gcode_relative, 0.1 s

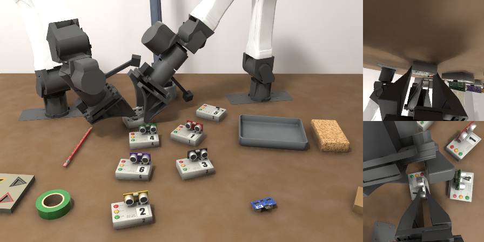R 172 -96 46, -15 49 -86, 96 27 -1, 13. L 149 -61 19, 20 -68 -70, 96 28 0, 49. Camera 1000 -105 480, -86 15 -49, 17 99 0

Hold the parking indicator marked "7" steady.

T1 G91 G1 X0.0 Y0.0 Z0.0 A0.0 B0.0 C0.0 S3.0
T2 G91 G1 X0.0 Y0.0 Z0.0 A0.0 B0.0 C0.0 S39.2
